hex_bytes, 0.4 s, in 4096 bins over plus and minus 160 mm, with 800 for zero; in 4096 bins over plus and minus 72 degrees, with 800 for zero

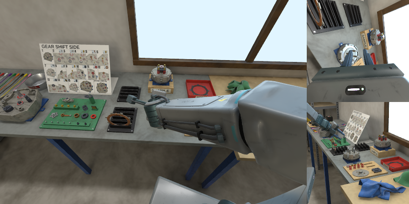R 3 428 407, -6 64 77, 23 -74 63, 32. Base. Head 21 46. Camera 617, 0 72 69, 100 0 0

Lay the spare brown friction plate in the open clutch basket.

ABB57076662787384AB4A800800800800800
